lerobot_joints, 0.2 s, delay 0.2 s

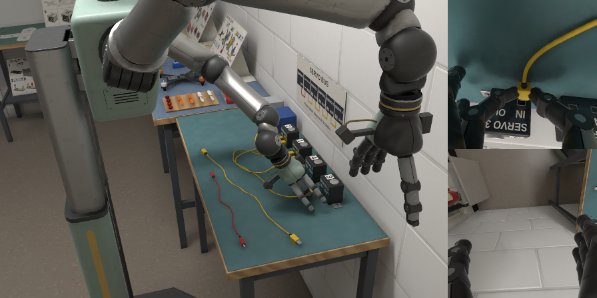R joints -20 132 -5 83 -65 43 9, 457 -614 433, 0 0 -100, 0 100 0, 126, tips 0 -75 145, 23 74 147, 0 74 147, -23 74 147. L joints 51 8 -90 77 -40 -61 39, 554 -59 33, 54 -3 -84, -1 100 -4, 10, tips 0 17 144, 23 -76 146, 0 -11 146, -23 -77 146. Torso joints 871. Base. Camera 72 -1166 888, 17 85 -50, 97 -23 -6
{"right_j1.pos": -20.1, "right_j2.pos": 132.2, "right_j3.pos": -4.6, "right_j4.pos": 82.6, "right_j5.pos": -64.8, "right_j6.pos": 42.6, "right_j7.pos": 8.7, "right_grip.pos": 100, "right_thumb_x.pos": 0.0, "right_thumb_y.pos": -75.3, "right_thumb_z.pos": 145.1, "right_index_x.pos": 23.0, "right_index_y.pos": 73.6, "right_index_z.pos": 146.7, "right_middle_x.pos": 0.0, "right_middle_y.pos": 73.6, "right_middle_z.pos": 146.7, "right_ring_x.pos": -23.0, "right_ring_y.pos": 73.6, "right_ring_z.pos": 146.7, "left_j1.pos": 51.0, "left_j2.pos": 8.2, "left_j3.pos": -90.3, "left_j4.pos": 77.1, "left_j5.pos": -40.0, "left_j6.pos": -61.2, "left_j7.pos": 38.9, "left_grip.pos": 8, "left_thumb_x.pos": 0.0, "left_thumb_y.pos": 16.6, "left_thumb_z.pos": 144.3, "left_index_x.pos": 23.0, "left_index_y.pos": -76.1, "left_index_z.pos": 145.9, "left_middle_x.pos": 0.0, "left_middle_y.pos": -10.9, "left_middle_z.pos": 146.2, "left_ring_x.pos": -23.0, "left_ring_y.pos": -76.5, "left_ring_z.pos": 145.6, "t1.pos": 870.6, "forward.pos": 0.0, "left.pos": 0.0, "turn_left.pos": 0.0}

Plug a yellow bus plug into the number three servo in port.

{"right_j1.pos": -20.1, "right_j2.pos": 132.2, "right_j3.pos": -4.5, "right_j4.pos": 82.6, "right_j5.pos": -64.8, "right_j6.pos": 42.6, "right_j7.pos": 8.7, "right_grip.pos": 100, "right_thumb_x.pos": 0.0, "right_thumb_y.pos": -75.3, "right_thumb_z.pos": 145.1, "right_index_x.pos": 23.0, "right_index_y.pos": 73.6, "right_index_z.pos": 146.7, "right_middle_x.pos": 0.0, "right_middle_y.pos": 73.6, "right_middle_z.pos": 146.8, "right_ring_x.pos": -23.0, "right_ring_y.pos": 73.6, "right_ring_z.pos": 146.8, "left_j1.pos": 52.3, "left_j2.pos": 8.7, "left_j3.pos": -90.8, "left_j4.pos": 76.3, "left_j5.pos": -39.9, "left_j6.pos": -57.5, "left_j7.pos": 36.4, "left_grip.pos": 0, "left_thumb_x.pos": 0.0, "left_thumb_y.pos": 0.5, "left_thumb_z.pos": 137.3, "left_index_x.pos": 23.0, "left_index_y.pos": -77.1, "left_index_z.pos": 144.9, "left_middle_x.pos": 0.0, "left_middle_y.pos": 12.5, "left_middle_z.pos": 134.1, "left_ring_x.pos": -23.0, "left_ring_y.pos": -76.9, "left_ring_z.pos": 146.0, "t1.pos": 870.6, "forward.pos": 0.0, "left.pos": 0.0, "turn_left.pos": 0.0}
